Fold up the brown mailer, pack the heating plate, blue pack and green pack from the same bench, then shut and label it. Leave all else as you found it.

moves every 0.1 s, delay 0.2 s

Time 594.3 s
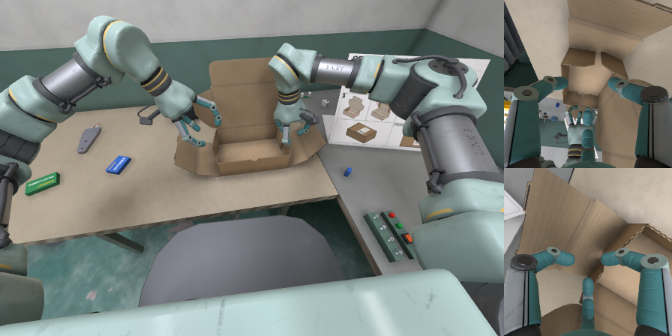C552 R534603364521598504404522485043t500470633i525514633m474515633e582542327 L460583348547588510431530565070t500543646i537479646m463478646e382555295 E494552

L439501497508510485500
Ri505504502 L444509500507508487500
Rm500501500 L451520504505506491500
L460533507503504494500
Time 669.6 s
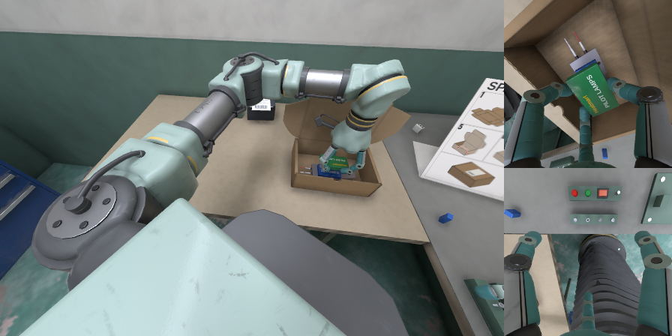C552 R612584251500600500439500421142t500418646i571541647m429541647e633537185 L562606333500600500516500599051t500540647i523480645m477480645e494552352 E538552

L499508499
hold
hold
hold
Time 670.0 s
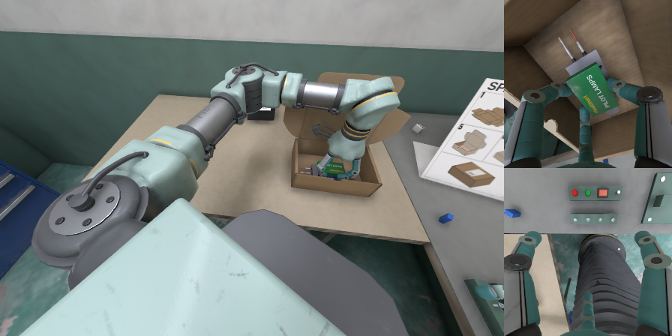C552 R612584251500600500439500421142t500418646i571541647m429541647e633537185 L562611333500600500516500599051t500540647i523480645m477480645e494555352 E538552

hold
hold
L498498500
L497498501
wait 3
L499499499t500487497i495507498m505507498
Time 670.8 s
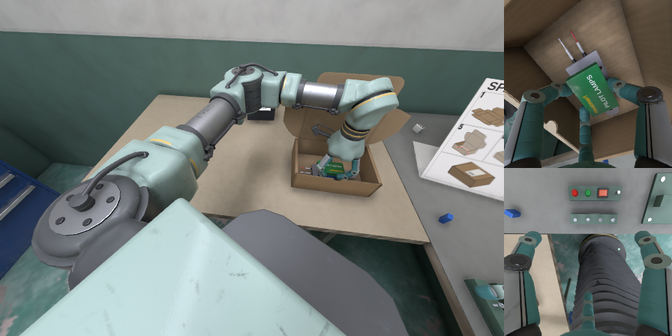C552 R612584251500600500439500421142t500418646i571541647m429541647e633537185 L562610334500600500516500599051t500540647i523480645m477480645e494555352 E538552

Lt500496499i498503499m502503499
Lt500501500i501500500m499500500
Lt500502500i502499500m498499500
Lt500500499i501500500m499500500
Lt500501500i502499500m498499500
Lt500503500i504498500m496498500
Lt500504500i504498500m496498500
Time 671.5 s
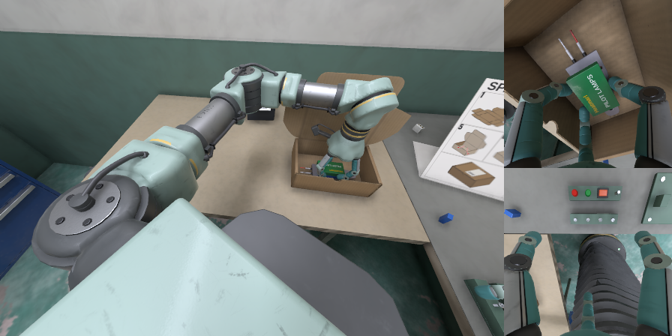C552 R612584251500600500439500421142t500418646i571541647m429541647e633537185 L562611334500600500516500599056t500544647i524479645m476479645e494555352 E538552

Lt500501500i506498501m494498501
Lt500497500i507500501m493500501
Lt500499500i510499501m490499501
Li508500501m492500501
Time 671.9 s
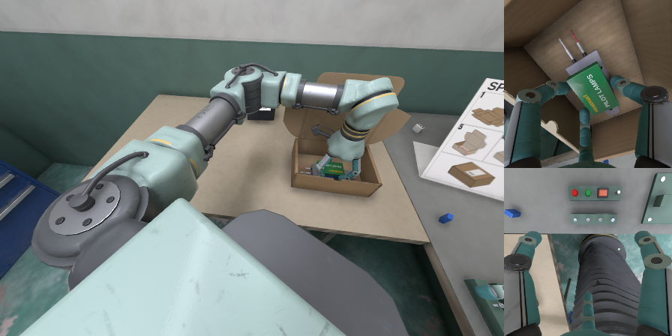C552 R612584251500600500439500421142t500418646i571541647m429541647e633537185 L562611334500600500516500599066t500545647i532477646m468477646e494555352 E538552

Li506500501m494500501
hold
Lt500502500i503499500m497499500
L499498500
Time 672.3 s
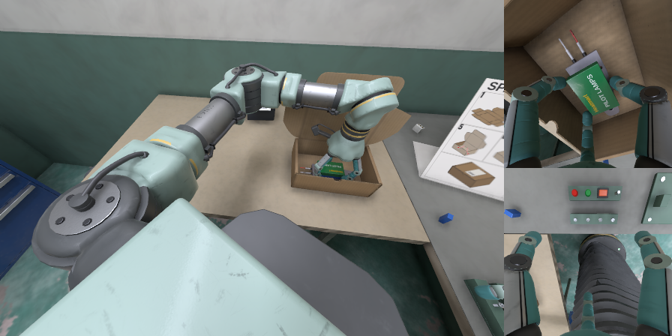C552 R612584251500600500439500421142t500418646i571541647m429541647e633537185 L562611334500600500516500599075t500546647i539477647m461477647e494555352 E538552

L499496500
L498493500
L498488500
L498478500
L498468499
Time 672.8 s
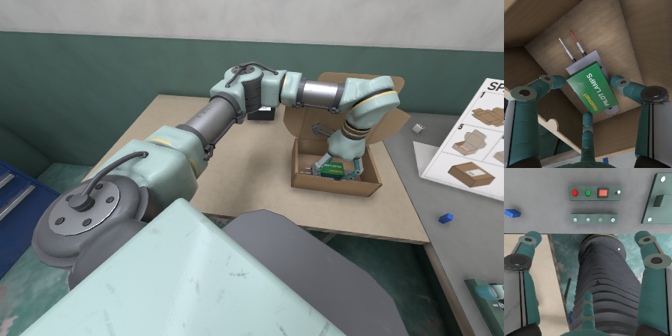C552 R612584251500600500439500421142t500418646i571541647m429541647e633537185 L562609334500600500516500599078t500547647i541476647m459476647e494554352 E538552

L493462500
L487461501
L475467504
L466475506
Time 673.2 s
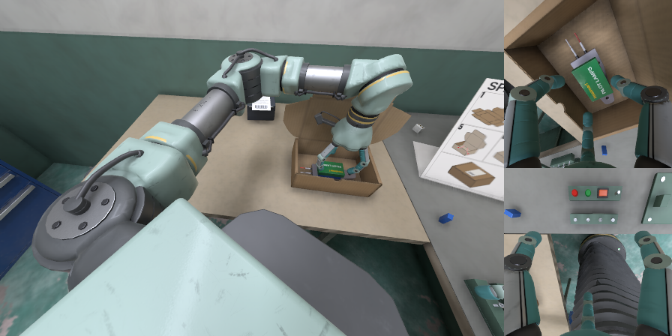C552 R612584251500600500439500421142t500418646i571541647m429541647e633537185 L560597334500600500516500599078t500547647i541476647m459476647e492546352 E538552

L456484507e464496511
L450489507
L447492508
L446493508
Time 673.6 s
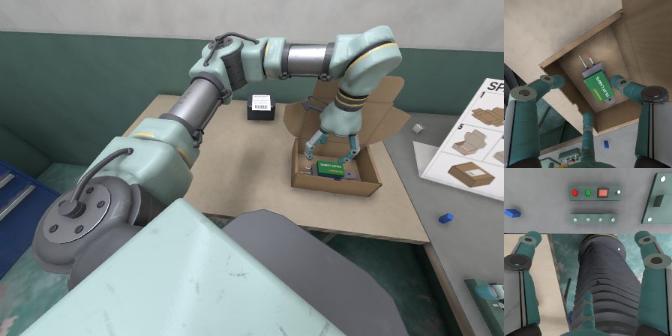C552 R612584251500600500439500421142t500418646i571541647m429541647e633537185 L545590336501600500516500599078t500547647i541476647m459476647e480542356 E538552

L446493508
L446493508
L446493508
L446493508
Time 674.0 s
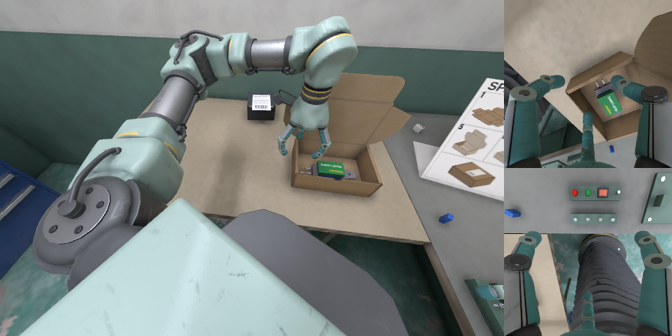C552 R612584251500600500439500421142t500418646i571541647m429541647e633537185 L529588339501600500516500599078t500547647i541476647m459476647e462542358 E538552

L446494508
L449494507
L464496505
L481497502
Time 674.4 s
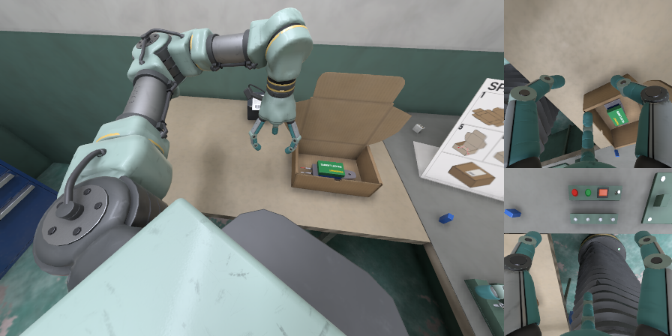C552 R612584251500600500439500421142t500418646i571541647m429541647e633537185 L510586342501600500516500599078t500547647i541476647m459476647e443541357 E538552

hold
hold
hold
hold
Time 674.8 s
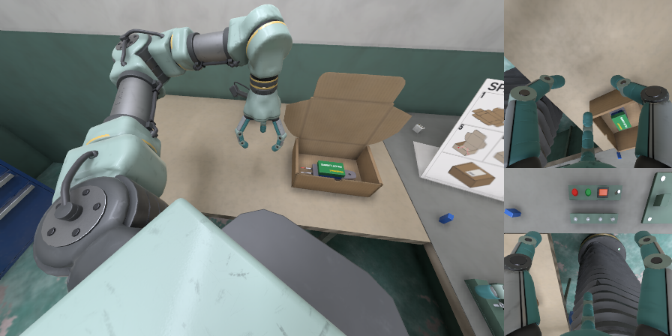C552 R612584251500600500439500421142t500418646i571541647m429541647e633537185 L506586343500600500516500599078t500547647i541476647m459476647e438541356 E538552

hold
B500498503
B499494513
B498488527
B497481542
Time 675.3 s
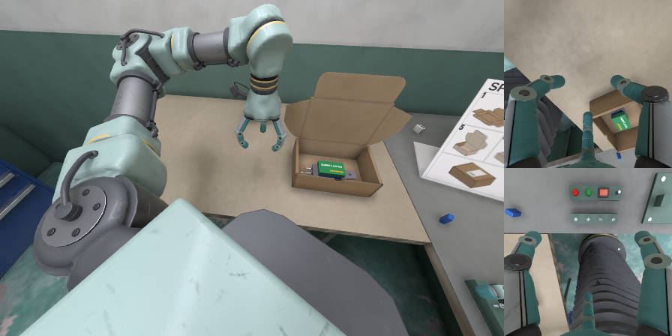C552 R612584251500600500439500421142t500418646i571541647m429541647e633537183 L506586343500600500516500599078t500547647i541476647m459476647e440541357 E538552

B496475554
B495471564
B495467572
B496465576
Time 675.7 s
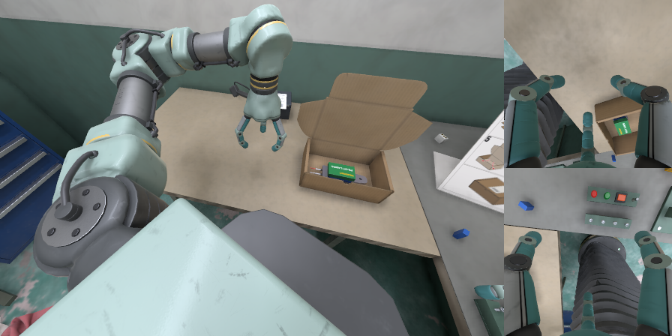C552 R612584251500600500439500421142t500418646i571541647m429541647e634537184 L506586343500600500516500599078t500547647i541476647m459476647e438541356 E538552

B496465577
B496466575
B496469570
B496472561
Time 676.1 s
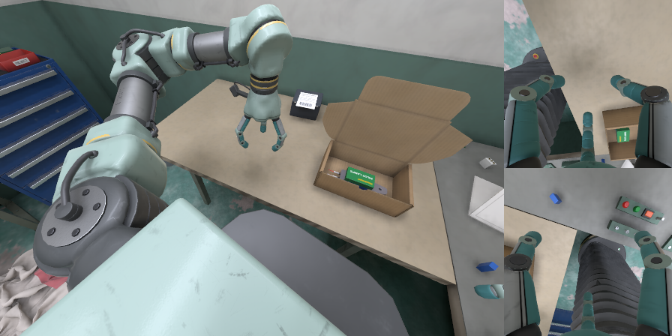C552 R612584251500600500439500421142t500418646i571541647m429541647e633537185 L506586343500600500516500599078t500547647i541476647m459476647e438541356 E538552

B496477550
B497483538
B498490523
B499496509
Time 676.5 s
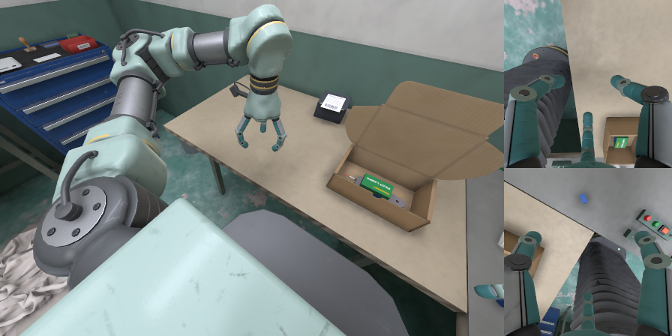C552 R612584251500600500439500421142t500418646i571541647m429541647e633537185 L506586343500600500516500599078t500547647i541476647m459476647e438541357 E538552

hold
hold
hold
hold
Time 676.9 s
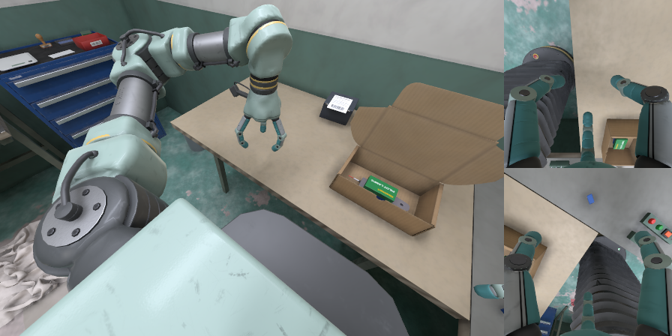C552 R612584251500600500439500421142t500418646i571541647m429541647e634537185 L506586343500600500516500599078t500547647i541476647m459476647e438541356 E538552

hold
R499496499 L499496499
R499491500e500492502 L499491500e501492500
R499482500e500485502 L499483500e501485500
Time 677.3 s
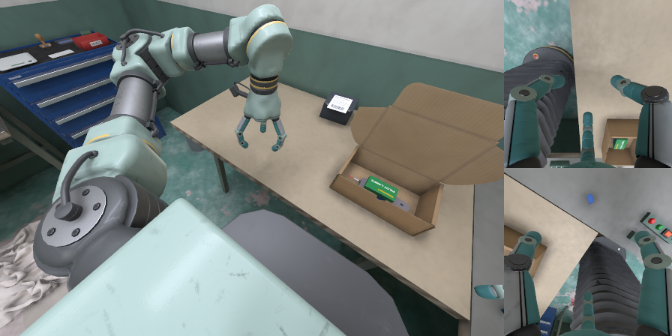C552 R612584251500600500439500421142t500418646i571541647m429541647e633537185 L506586343500600500516500599078t500547647i541476647m459476647e438541356 E538552

R499474499e500478502 L499475499e502478500
R499472499e500476502 L499472499e502476500
R499475499e500477502 L499474499e502477500
R500480499e501480502 L499479499e502480501
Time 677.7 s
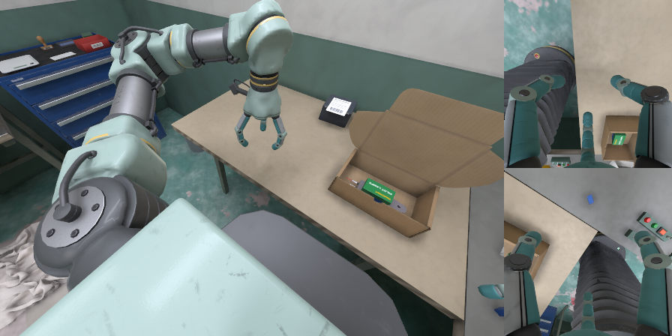C552 R612582251500600500439500421142t500418646i571541647m429541647e633536185 L506584343500600500516500599078t500547647i541476647m459476647e438541356 E538552

R500478499e501478502 L499478499e502479501
R500474499e501475502 L500475499e502475501
R499471500e500472502 L500472499e501473500
R499474499e500476502 L499475499e501476500
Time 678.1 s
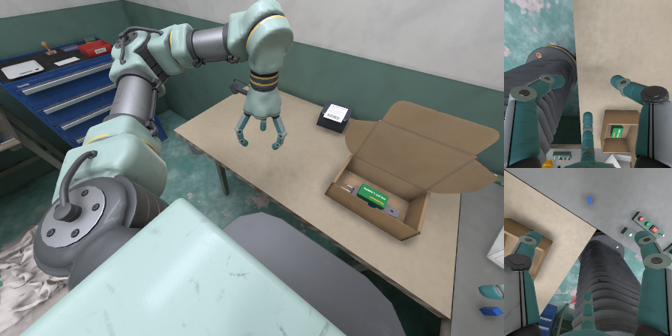C552 R612582251500600500439500421142t500418646i571541647m429541647e633536185 L506584343500600500516500599078t500547647i541476647m459476647e438540356 E538552

R499477499e500478502 L499477499e501479500
R499479499e501480502 L499478500e501480501
R499476500e501477502 L499476500e501477501
R499477500e501476502 L499477500e501476501
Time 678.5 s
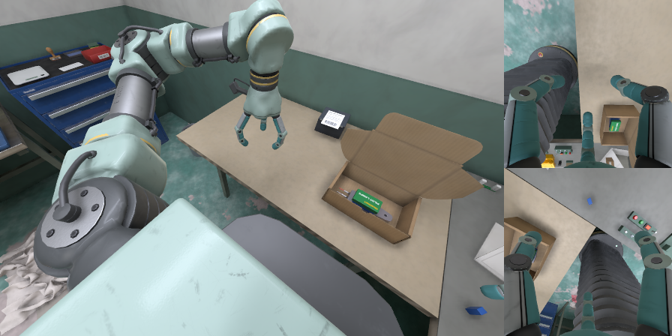C552 R612582251500600500439500421142t500418646i571541647m429541647e633535185 L506584343500600500516500599078t500547647i541476647m459476647e438540356 E538552

R499481499e501478501 L499481499e501480501
Le500490501
hold
hold
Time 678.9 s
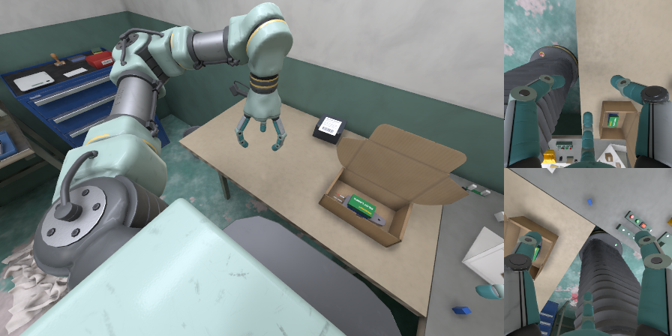C552 R612584251500600500439500421142t500418646i571541647m429541647e634537185 L506586343500600500516500599078t500547647i541476647m459476647e438542356 E538552

hold
R499497500
hold
E499500
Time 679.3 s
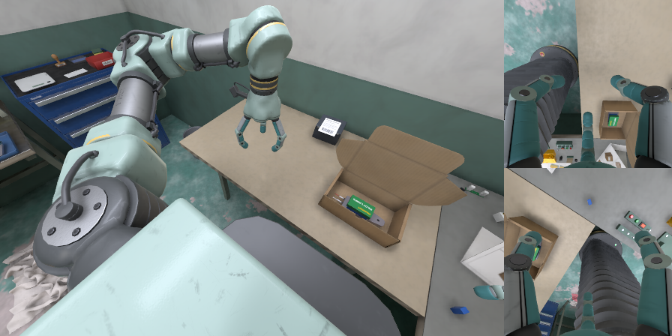C552 R612584251500600500439500421142t500418646i571541647m429541647e633537184 L506586343500600500516500599078t500547647i541476647m459476647e438541356 E538552

E482500
E453500
E418500
E392500
E383500
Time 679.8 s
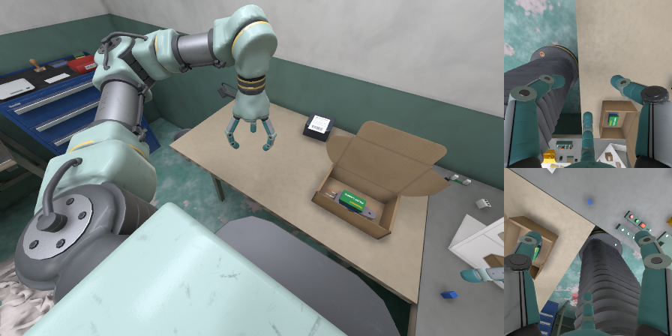C552 R608584267500600500451500413142t500418646i571541647m429541647e639537205 L489586342500600500501500600078t500547647i541476647m459476647e421541346 E529552

E395501
E425501
hold
hold
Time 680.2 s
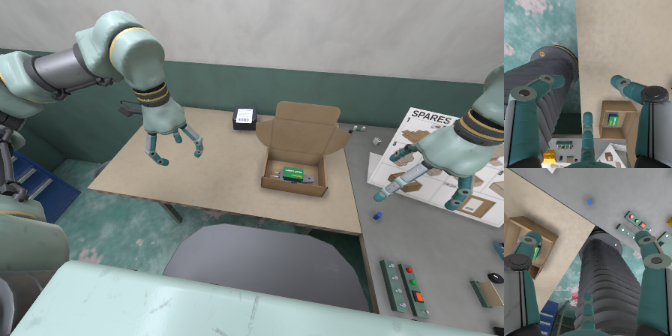C552 R582584310500600500494500400142t500418646i571541647m429541647e637537267 L442586327500600500458500591078t500547647i541476647m459476647e379541300 E504552

hold
hold
hold
hold
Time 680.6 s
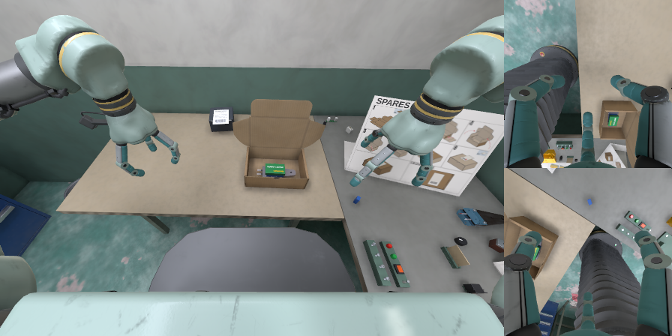C552 R577584315500600500500500400142t500418646i571541647m429541647e634537276 L437586323500600500452500588078t500547647i541476647m459476647e375541293 E500552

R500499501500499500500t500501500i499500500m501499500 L501498499501501499500t500499500i499501500m501501500
R501501511501493502500t500510500i492496500m508495500 L508497498504506497500t500491500i492505500m508505500
R501503523503487505500t500513500i489494500m510494499 L515495497507512494500t500488500i490506500m510506500
R502505532504483506500t500511500i490494500m509495499 L521494496509516493500t500488500i490506500m510506500
R503506535504481507500t500507500i491495499m509495499 L523493496510517492500t500498500i498501500m502501500
R503506535504481507500t500505500i490495500m510494500 L524494497511517492500t500490497i488507497m512507497
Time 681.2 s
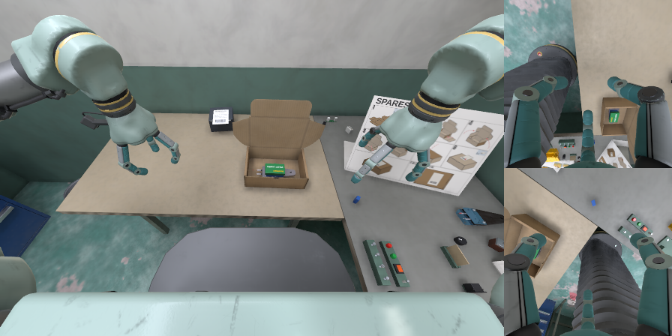C552 R577585320496600502510502400127t500430647i562536647m438536647e634538277 L440585323505600505460497592061t500538647i534481647m466481647e375542293 E500552

R503506535505480507500t500505500i490494500m510494500 L524493497511517491500t500496500i497502500m503502500
R502506535505481507500t500506500i490494500m511494500 L523494497511518491500i497502500m503502500
R502506535505480507500t500507500i490494500m510494500 L523494496511518491500t500492498i490506497m510506497
R502506535505481507500t500508500i490494500m511494500 L523494497511517491500t500499500i500500501m500500501
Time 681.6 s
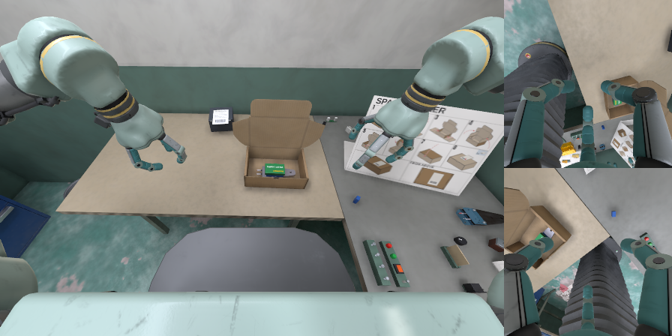C552 R578588335486599505535509407101t500438647i549528647m451528647e632540280 L450583323518597517481487597045t500530647i526485646m473485646e375544293 E500552

R502505536505481507500t500508500i490494500m511494500 L523494497510517491500t500502500
R499504537505481506500t500508500i490494500m510494500 L523493497510517491500i505497502m495497502
R497503539504481506500t500508500i490494500m510494500 L523494497510518491500
R492502541504483506500t500509500i489494500m510494500 L523493497511518491500
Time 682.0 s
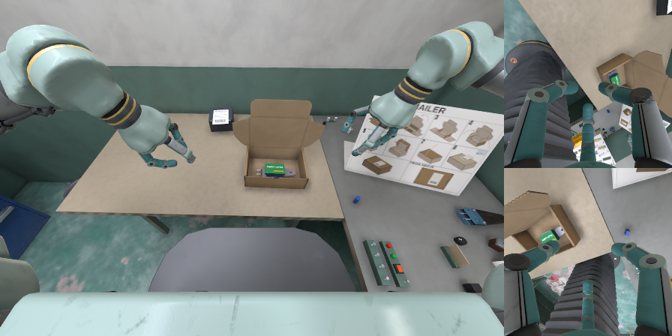C552 R578590346478597505552516416078t500447647i538522647m462522647e629542285 L457581322530593523498477597042t500529646i525486647m475486647e374548293 E500552

R489501543504484506500t500512500i490495500m509495500 L523494497511518491500
R486499545504485505500t500512500i495497500m505498500 L523494497511517491500
R484499545504485505500t500512500i497498500m503498500 L523494498511517491500
R483498546504485505500t500503499i496497499m504498499 L522494498511517491500
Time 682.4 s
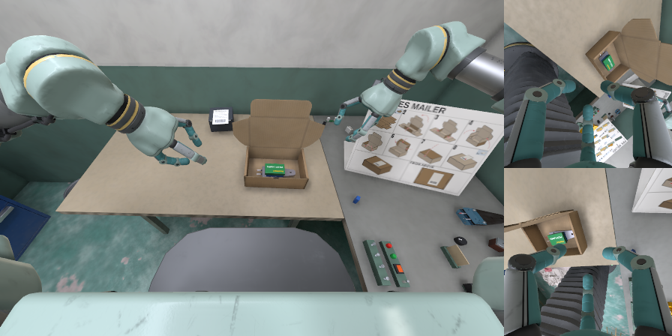C552 R575591361469595503567524430052t500459647i526516647m473515647e621542296 L466579322545585526516464592045t500530646i526485647m474485647e374552293 E500552

R483498544504486505500t500511496i483490493m517490493 L523494499511518491500
R488498530503490503500t500503500i499499500m501499500 L523494504511518491500
Rt500511498i490495496m510494496 L523494511510517491500
R499498502t500498502i508505503m492505503 L522493522509516492500
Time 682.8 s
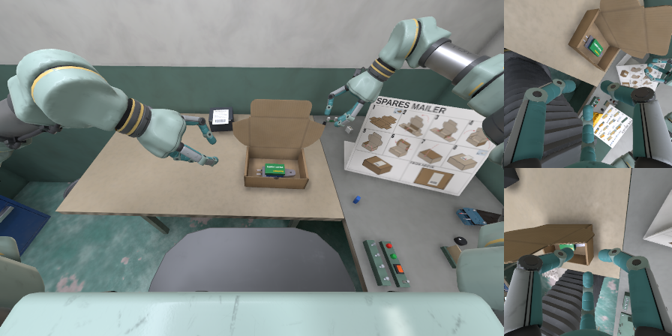C552 R570591377463593501577531444030t500471645i517509644m483510644e607542308 L475577322559577526529450581045t500530646i526485647m474485647e375556294 E500552

Rt500499501i507504502 L522493532509514493500
L521493544508513494500e519509519
L520494552508512494500e522507521
L520493557508512494500
